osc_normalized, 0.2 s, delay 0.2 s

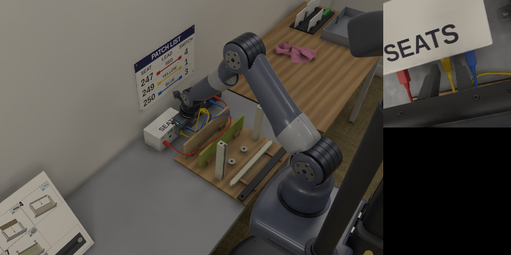R 613 -78 57, 31 0 -95, -3 -100 -1, 26. Base. Camera -64 772 1135, 42 -58 -70, -81 -59 0

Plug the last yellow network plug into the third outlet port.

[-0.068, 0.000, 0.255, 0.004, -0.005, -0.001, 0.42, 0.000, 0.000, 0.000]
